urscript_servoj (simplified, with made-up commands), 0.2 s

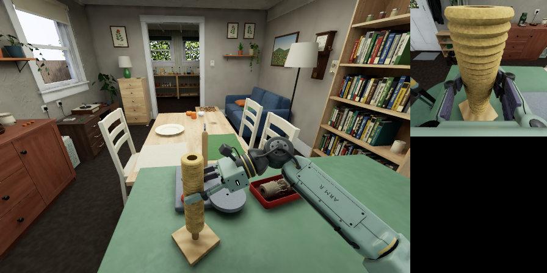R joints 66 85 -67 114 -28 74 -56, 575 123 203, -30 87 -39, 95 33 0, 53. Torso joints 605. Base. Camera 247 18 518, 89 18 -42, 20 -98 0
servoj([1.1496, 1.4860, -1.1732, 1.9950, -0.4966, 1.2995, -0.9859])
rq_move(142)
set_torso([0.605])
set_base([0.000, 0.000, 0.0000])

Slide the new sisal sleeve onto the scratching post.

servoj([1.1598, 1.6022, -1.0905, 1.9664, -0.4683, 1.2006, -0.8618])
rq_move(164)
set_torso([0.606])
set_base([0.000, 0.000, -0.0005])
